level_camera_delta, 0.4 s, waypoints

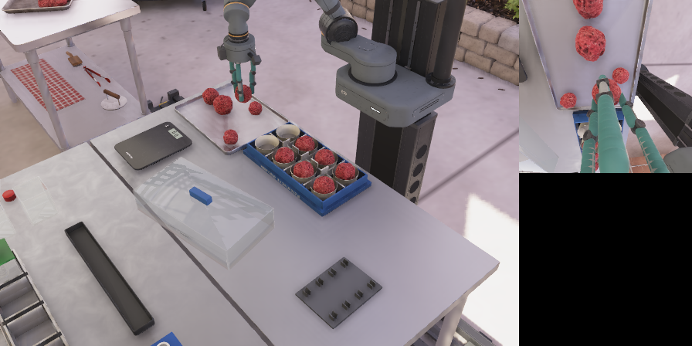R -100 974 1524, 0 100 1, 17 -1 99, 48. Base. Camera 1092, -3 66 75, 100 5 0

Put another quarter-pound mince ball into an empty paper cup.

R537501404499500500499
